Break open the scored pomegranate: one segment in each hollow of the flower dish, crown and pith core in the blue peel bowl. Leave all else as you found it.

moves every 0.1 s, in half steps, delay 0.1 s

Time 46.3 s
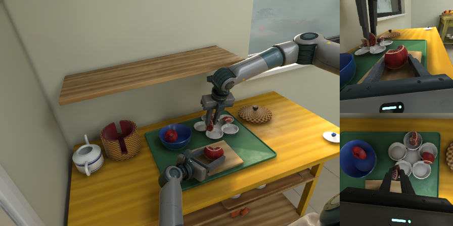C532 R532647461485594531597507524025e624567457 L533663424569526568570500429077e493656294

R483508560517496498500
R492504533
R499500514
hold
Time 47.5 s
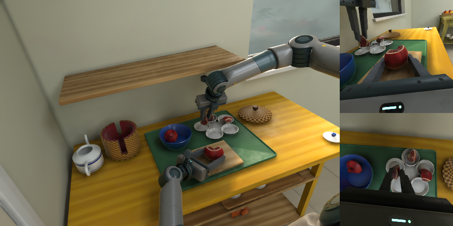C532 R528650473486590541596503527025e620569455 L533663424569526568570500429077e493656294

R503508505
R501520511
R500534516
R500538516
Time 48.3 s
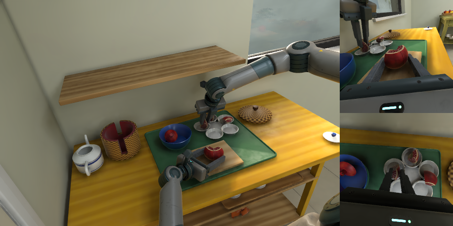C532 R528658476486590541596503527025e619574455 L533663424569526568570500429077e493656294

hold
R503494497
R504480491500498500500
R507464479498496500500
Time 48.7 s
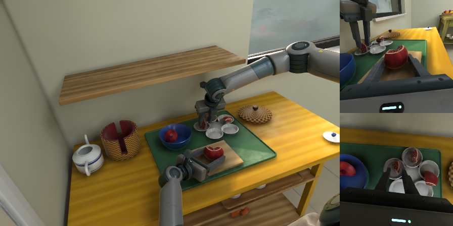C532 R528658476486590541596502527039e619575455 L533663424569526568570500429077e493656294

R510444459493490496500
R511434439489486493500
R506444413482478489500
R499462390479472486503
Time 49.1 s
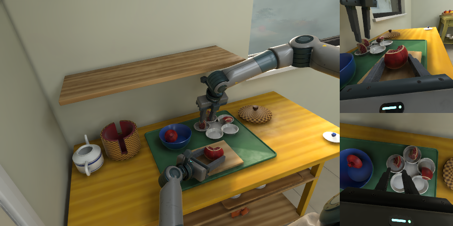C532 R529650470486592538595502532039e621569456 L533663424569526568570500429077e493656294

R494480377475468483500e471486484
R491486374475468483500e460492480
R493492372473468483500e454496476
R494498370473468483500e454508476
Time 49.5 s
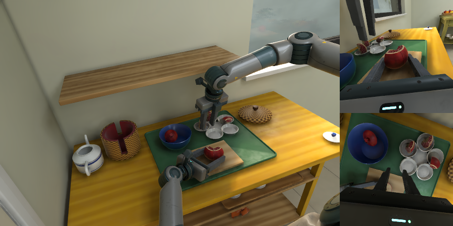C532 R527645447490597520586499550042e617565453 L533663424569526568570500429077e493656294

R494506375475468483500
R495512381477472484500
R497514404483478487500
R499510432487484493500
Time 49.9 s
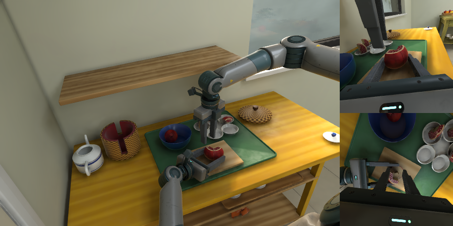C532 R526646425497600505575499566042e609567449 L533663424569526568570500429077e493656294

R501506463493492496500
R502502484496496499500
hold
hold
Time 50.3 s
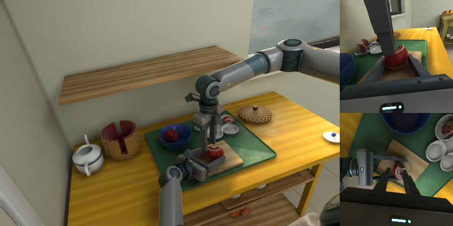C532 R525648419500600500572500570042e605569447 L533663424569526568570500429077e493656294

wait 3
R504498501
hold
hold
R502498500
hold
hold
R502506500
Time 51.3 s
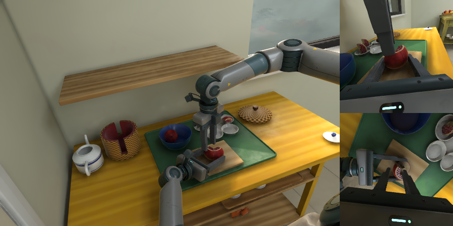C532 R525648419500600500572500570042e605569447 L533663424569526568570500429077e493656294

R502518500
R502528499
R504532499
R504530499
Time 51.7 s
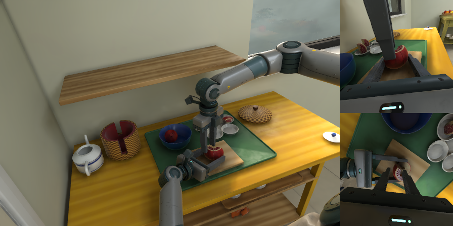C532 R525651419500600500572500570042e605571447 L533663424569526568570500429077e493656294

R504526501
hold
R502506500
hold
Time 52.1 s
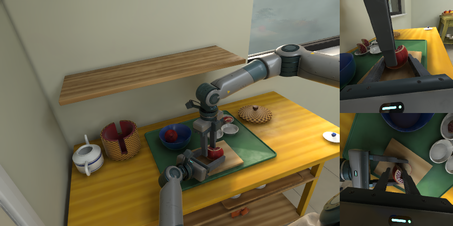C532 R525655419500600500572500570042e605574447 L533663424569526568570500429077e493656294

R502500499500500500479
hold
hold
hold
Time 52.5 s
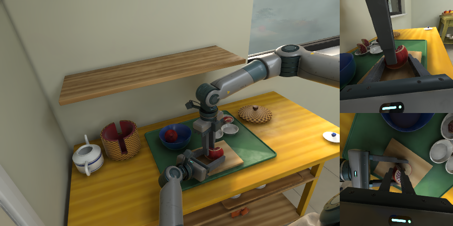C532 R525656419500600500572500570026e605574447 L533663424569526568570500429077e493656294

hold
R502500499500500500494
hold
R500498498503500495500
R501498496509500490500
R499496496514500487500
R499496496516500485500
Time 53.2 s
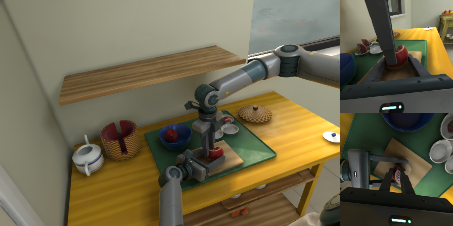C532 R525656419502600502571497570025e603573445 L533663424569526568570500429077e493656294

R497496495517500484500
R497492495517500484500 L502498499
R498476493513504491500
R499458496507506498500
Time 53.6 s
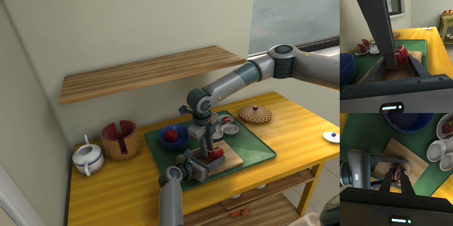C532 R524655418512599512570483569025e594571439 L533663424569526568570500429077e493656294

R497430495503512503500
R499412498500516506500
R511418515502524509500
R529442540501530513500
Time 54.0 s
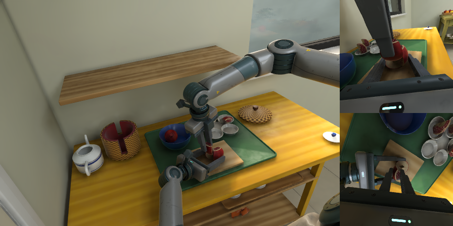C532 R523645417513598514575481564025e593564437 L533663424569526568570500429077e493656294

R549478566502538515500
R561504584502540515500
R567520593502542515500
R569524594502542515500e594512559
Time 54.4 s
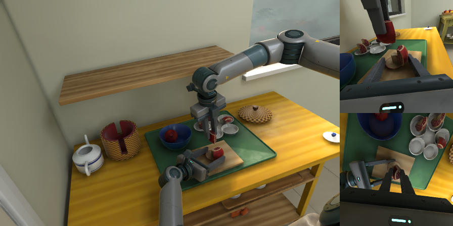C532 R530639427508599514588487546025e605560445 L533663424569526568570500429077e493656294

R569526594504542516500e596510553
R569526594504542516500
R569524594504542516500
R569524596502542515500
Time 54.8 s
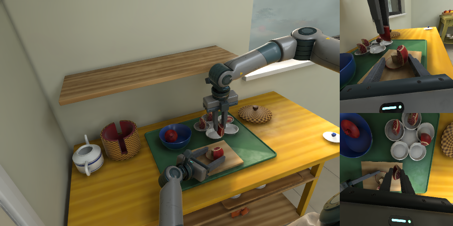C532 R542644444502599514598495522025e622562455 L533663424569526568570500429077e493656294

R567524593502540515500
R564522588504538516500
R552516571505532514500
R539512551504524509500
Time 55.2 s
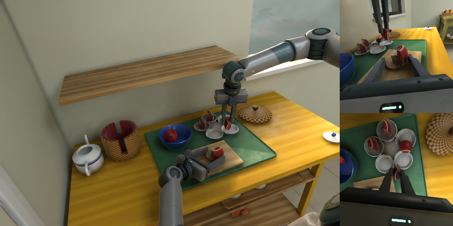C532 R554648461496599516600505496025e639566462 L533663424569526568570500429077e493656294

R522506528
hold
R504498501500502500500
hold
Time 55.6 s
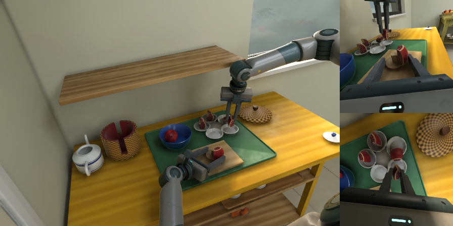C532 R559650468494598518599509486025e646567463 L533663424569526568570500429077e493656294

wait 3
R500498498
hold
hold
R500498498
hold
hold
R500508500
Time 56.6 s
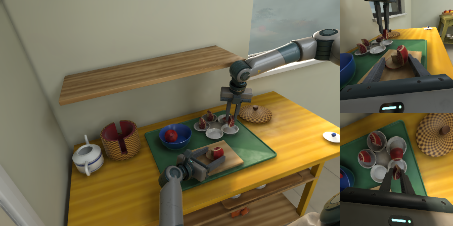C532 R559650468494598518599509485025e646567463 L533663424569526568570500429077e493656294

R500520502
R497534503
R497538503
R498536501
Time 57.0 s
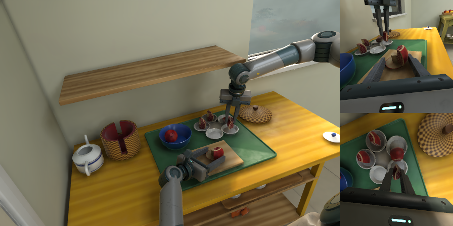C532 R558654468494598518599508485025e645569463 L533663424569526568570500429077e493656294

R500526500
R502514500
R502504499500500502514
hold
